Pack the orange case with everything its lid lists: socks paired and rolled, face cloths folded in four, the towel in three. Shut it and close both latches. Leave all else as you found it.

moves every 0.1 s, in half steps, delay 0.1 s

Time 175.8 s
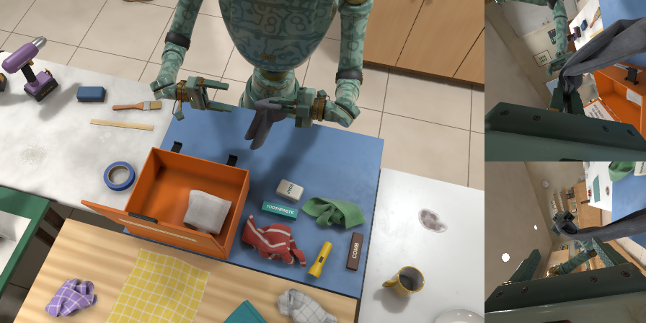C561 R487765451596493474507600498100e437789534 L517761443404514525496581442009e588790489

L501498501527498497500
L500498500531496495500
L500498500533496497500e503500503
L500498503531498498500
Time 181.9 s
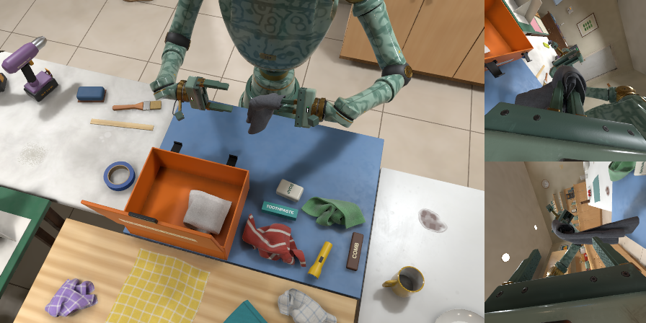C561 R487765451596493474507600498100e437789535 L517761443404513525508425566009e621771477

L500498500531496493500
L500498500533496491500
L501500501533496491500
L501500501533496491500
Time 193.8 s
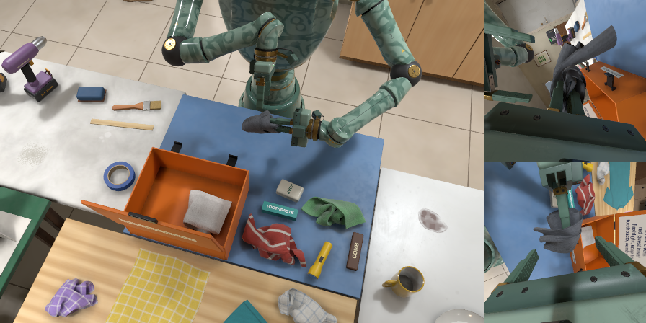C561 R513769450492583445478445419110e448743482 L516782439404513525495581442009e624761470

R509506492508516523500e552418476
R506502497504510513500
hold
R499500501500500500500 L499500501
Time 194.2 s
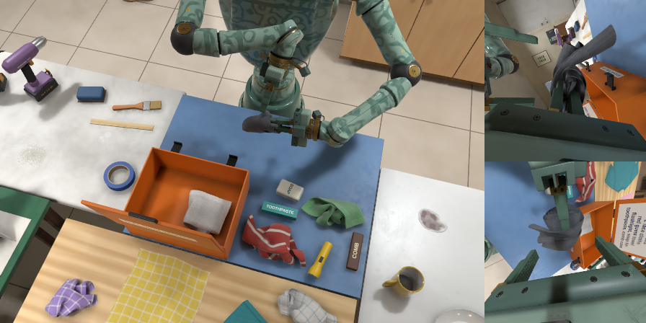C561 R515770449473583451478445419110e457726476 L516782439404512525495581442009e624761470

hold
R501498501
R501498501
hold
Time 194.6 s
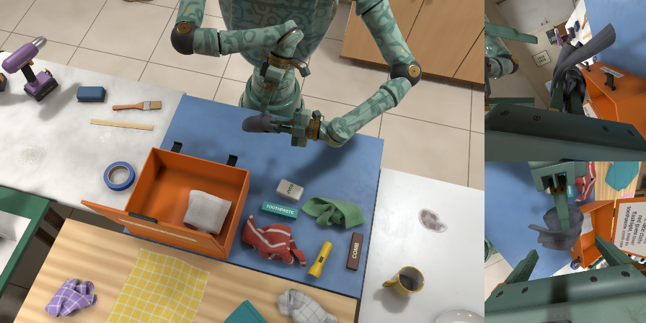C561 R515770449473583451478445419110e457726476 L516782439404513525495581442009e624761470

hold
hold
hold
hold
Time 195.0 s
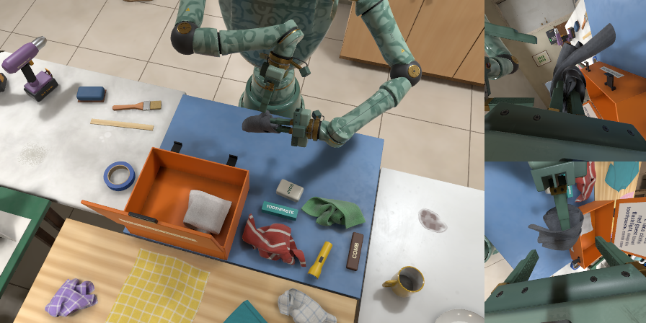C561 R515770449473583451478445419110e457726476 L516782439404513525495581442009e624761470

hold
hold
hold
hold
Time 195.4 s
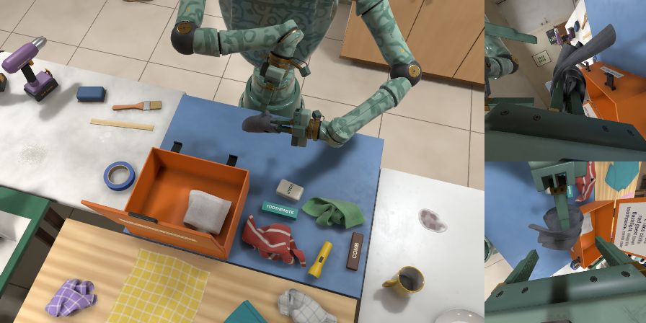C561 R515770449473583451478445419110e457726476 L516782439404513525495581442009e624761470

hold
hold
hold
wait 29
R501508507491500503500e504490499
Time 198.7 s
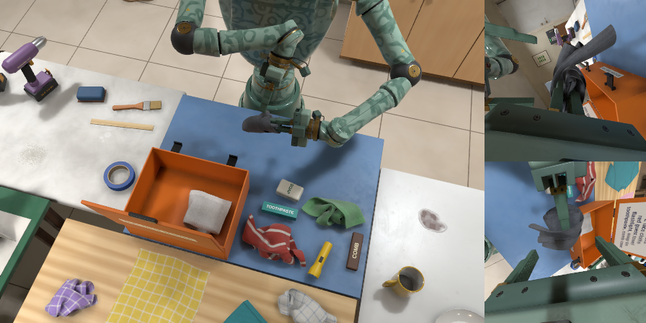C561 R515770449473583451478445419110e457726476 L516782439404513525495581442009e624761470

R501518513483500505500e511480498
R501520513479500506500e516482496
R501520513477500505500
R501520513479500506500
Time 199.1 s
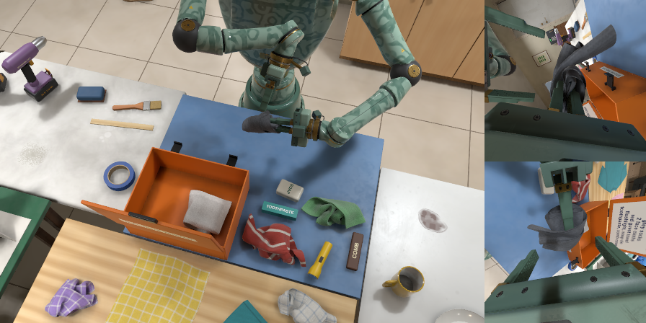C561 R515774451470576442480436426110e460723476 L516782439404513525495581442009e624761470

R500520511481500506500
R497520503487500504500
R493522493
R491526487
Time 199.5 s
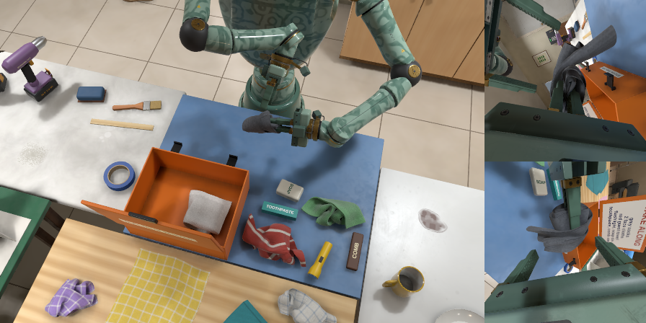C561 R515778452467566432483425436110e464723476 L516782439404513525495581442009e624761470

R492524486501500499500
R494512484507500499500
R494502484513500496500e473524506
R494498484514500495500
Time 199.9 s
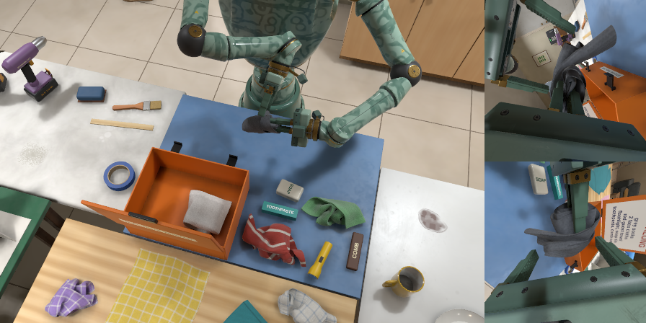C561 R513783449467568434482427434110e461729476 L516782439404513525495581442009e624761470

R492500483514500495500
R492508483513498496500
R492514483511498498500
R492516483511500498500
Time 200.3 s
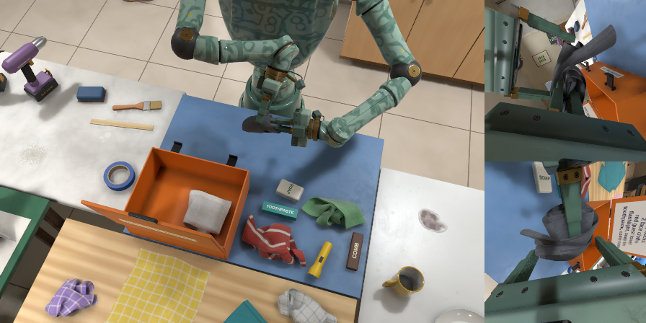C561 R511784445470576442480436426110e456733478 L516782439404513525495581442009e624761470

R492518483511500498500
R492518486510500496500
R492516486510500496500
R495508491
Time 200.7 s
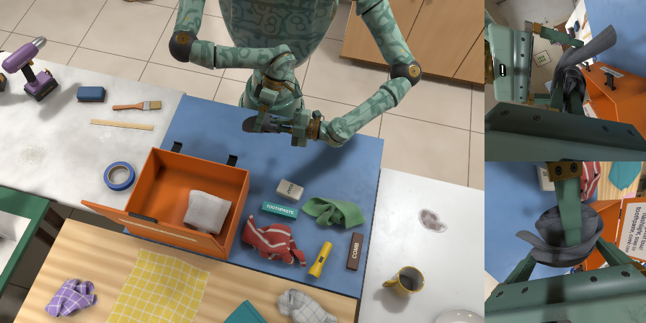C561 R510788441472581449479443421110e454737479 L516782439404513525495581442009e624761470

R497502497501500499500
hold
hold
hold
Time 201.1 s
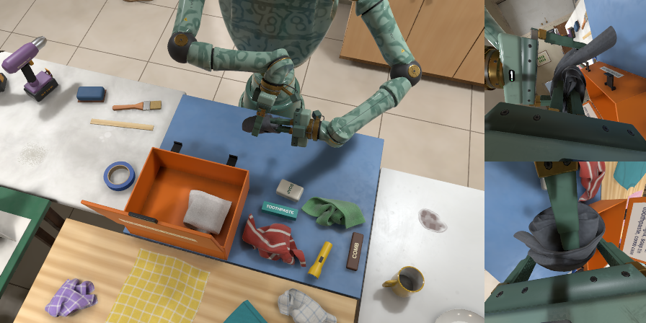C561 R509789439473583451478445419110e453738479 L516782439404513525495581442009e624761470

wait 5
R500498500500500500497
R500496497
R500496497500500500497
R499496499500500500497
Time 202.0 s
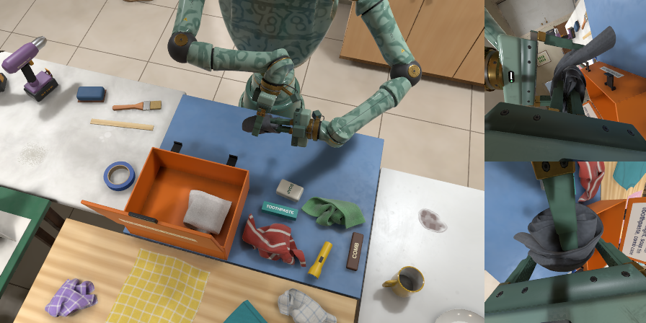C561 R509789439473583451478446419106e453738479 L516782439404513525495581442009e624761470

R497496497500500500497
R499496496500500500497
R500498497500500500497
R500498500500500500497
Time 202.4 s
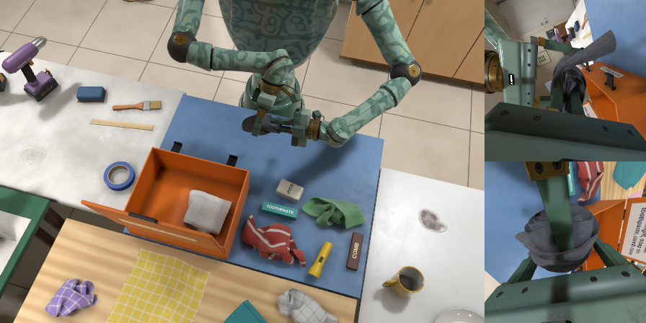C561 R509788438473583452478446419100e453738479 L516782439404513525495581442009e624761470

R500498500500500500497
R500498500500500500497
R500500500500500500497
R499500501500500500497
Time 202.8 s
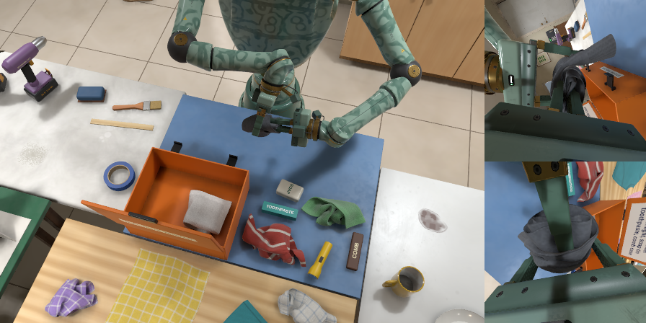C561 R509788438473583452478446419094e453738479 L516782439404513525495581442009e624761470

R500500503500500500497
R500498503499500501497
R500498500499500501497
R500500500500500500497
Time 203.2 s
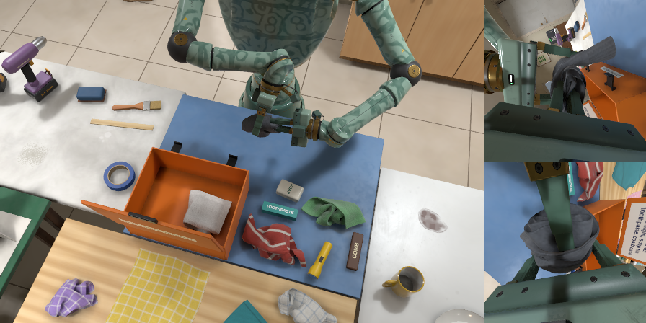C561 R509788438472583451479445419088e453738479 L516782439404513525495581442009e624761470

R500500500501500499497
R500498500500500500497
R500498503500500500497
R500500503500500500497
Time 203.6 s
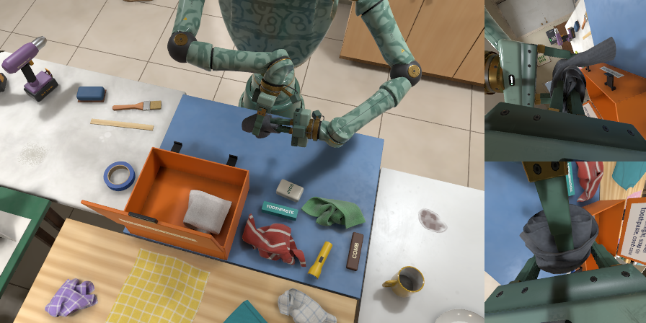C561 R509788438473583451479446419082e453738479 L516782439404513525495581442009e624761470

R500500500500500500497
R500500500500500500497
R500498500500500500497
R500498500500500500497
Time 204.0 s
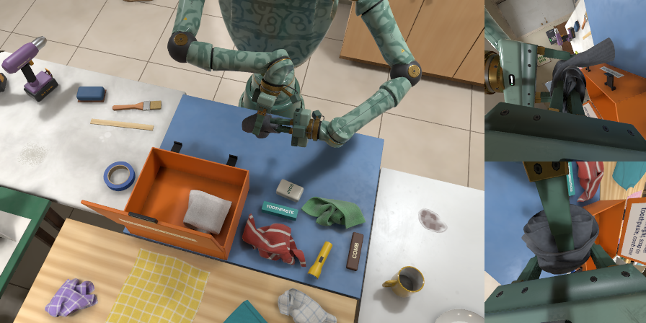C561 R509788438473583452479446419076e453738479 L516782439404513525495581442009e624761470

R500498500500500500497
R500500503499500499497
R500500503499500499497
R499498501500500500497
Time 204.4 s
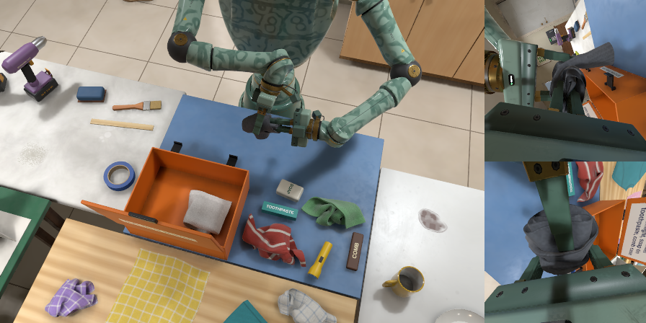C561 R509788438473583451478445419070e453738479 L516782439404513525495581442009e624761470

R500498500500500500497
R500500500500500500497
R501500501500500500497
R501498501500500500497
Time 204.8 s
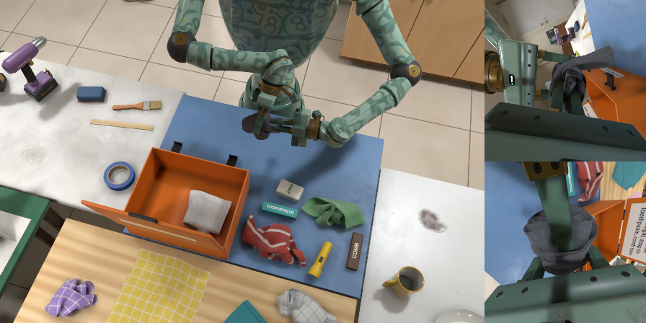C561 R509788438473583451478446419064e453738479 L516782439404513525495581442009e624761470

R500498500500500500497
R499500501500500500497
R499500501500500500497
R500498500500500500497
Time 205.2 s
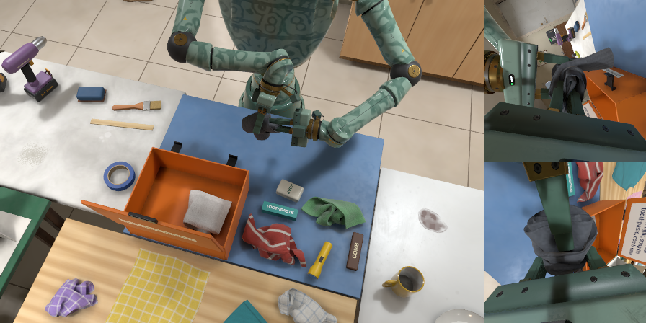C561 R509788438473583451478446419059e453738479 L516782439404513525495581442009e624761470

R500498500500500500497
R501500501499500501497
R500500503499500501497
R499498501500500500497
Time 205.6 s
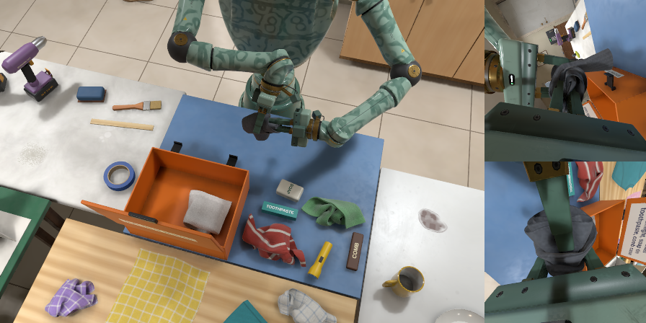C561 R509788438473583451479445419053e453738479 L516782439404513525495581442009e624761470

R500498500500500500497
R500498500500500500497
R501500501500500500497
R501500501500500500497
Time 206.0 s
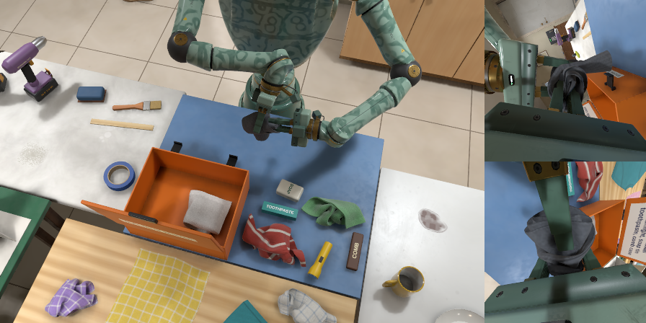C561 R509788438473583451479445419048e453738479 L516782439404513525495581442009e624761470

R499500501500500500497
R499498501500500500497
R501498501500500500497
R501498501500500500497
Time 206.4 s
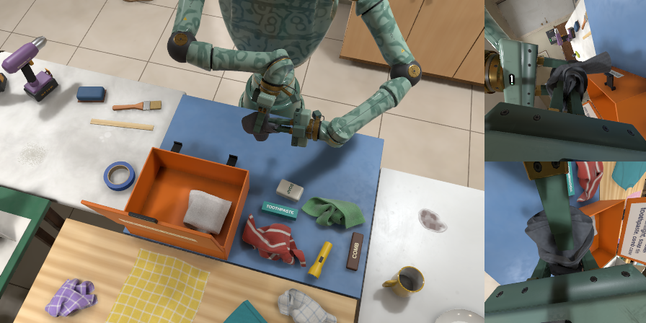C561 R509788438473583451479445419043e453738479 L516782439404513525495581442009e624761470

R500500500500500500497
R500500500500500500497
R501498501500500500497
R501498501500500500497
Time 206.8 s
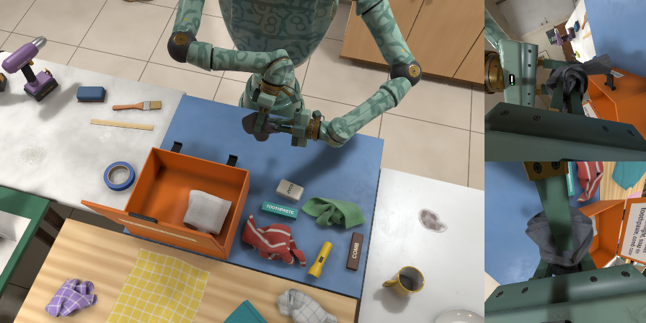C561 R509788438473583451479445419038e453738479 L516782439404513525495581442009e624761470

R499500501500500500497
R499500501500500500497
R501498501500500500497
R501498501500500500497
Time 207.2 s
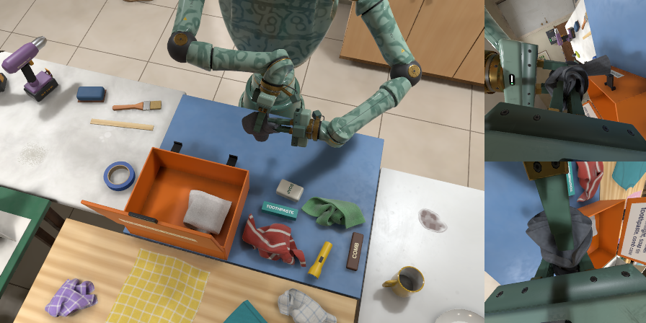C561 R509788438473583451479446419034e453738479 L516782439404513525495581442009e624761470

hold
R500500500500500500497
hold
R501498501500500500497
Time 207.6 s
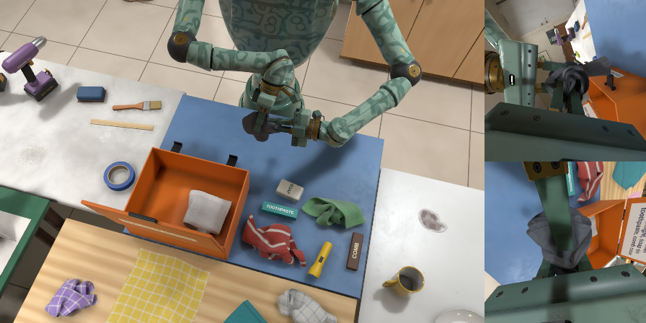C561 R509788438473583452479446419032e453737479 L516782439404513525495581442009e624761470

hold
R500500500500500500497
hold
R499498501500500500497
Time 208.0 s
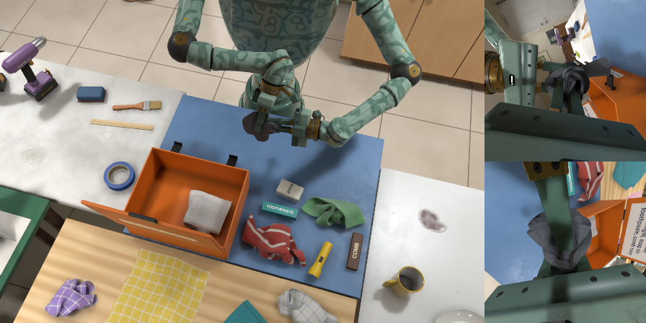C561 R509788438473583452479446419029e453737479 L516782439404513525495581442009e624761470

hold
R501498501500500500497
R501500501500500500497
R500500500500500500497
R500500500500500500497
R500498500497500500497
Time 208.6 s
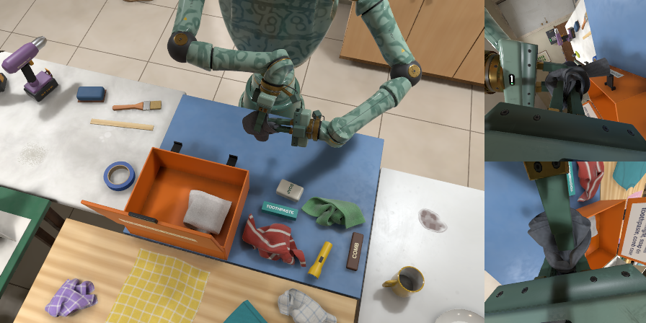C561 R509788438473583452479446419027e453737479 L516782439404513525495581442009e624761470

R501498501497500500497e501508501
R501498501500500500497
R500500500500500500497
R500500500500500500497
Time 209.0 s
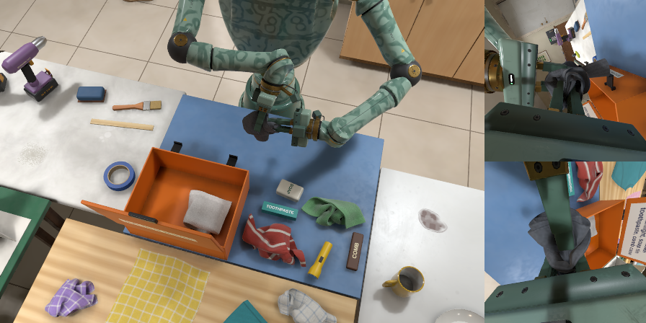C561 R509788438473583451479445419026e453738479 L516782439404513525495581442009e624761470

R501500501500500500497
R500498500500500500497
hold
R500498500500500500497
R501500501500500500497
R501500501500500500497
hold
R500498500500500500497 L499498501500500500506
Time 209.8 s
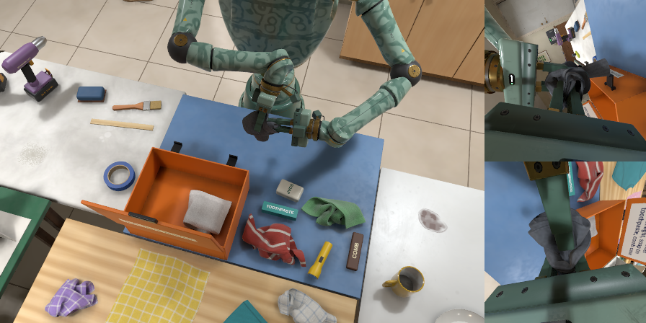C561 R509788438473583451479446419026e453739479 L516782439404513525495581442009e624761470

hold
R500498500500500500497
L504500502
R501500501500500500497 L513498499
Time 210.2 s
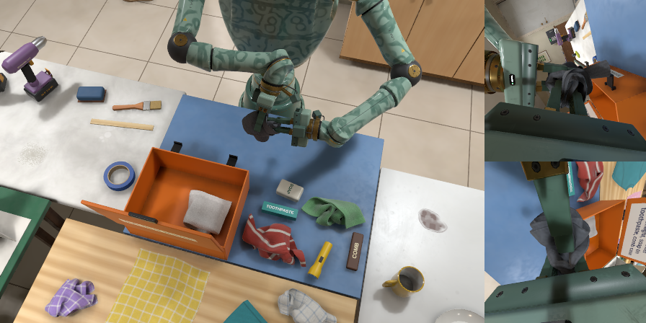C561 R509788438473583451479446419024e453738479 L516782439404513525495581442015e624761470

R500500503500500500497 L516496496
R499500501500500500497 L519496496
R499498501500500500497 L520498495
R499498501500500500497 L519498496
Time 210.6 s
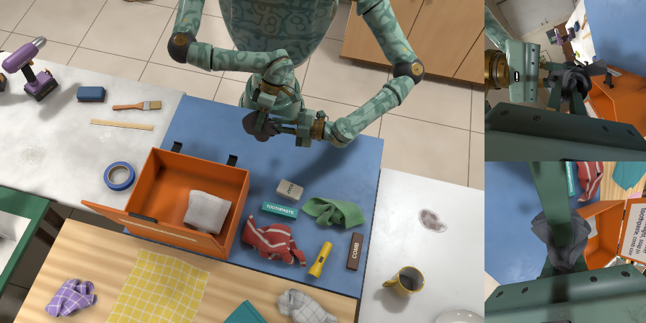C561 R509788438473583451479446419022e453738479 L519782438404513525495581442015e626760471

R500500500500500500497 L519496496
R500500500500500500497 L519496496
R501498501500500500497 L517498495
R500498503500500500497 L519498496
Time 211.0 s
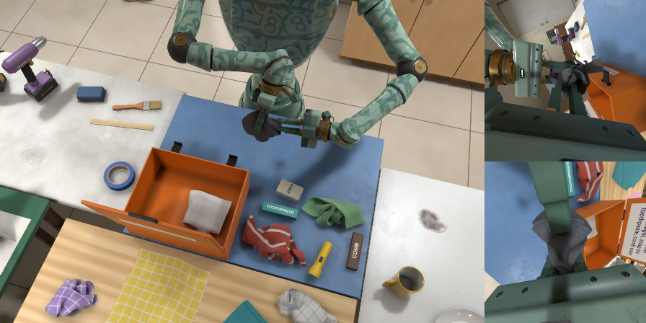C561 R509788438473583451479446419022e453739479 L524781437404513525495581442015e628759472

R499500501500500500497 L519498496
R500500500500500500497 L517498495e504508510
R500498500500500500497 L524496494e505510514
R501498501500500500497 L534494493e509508516
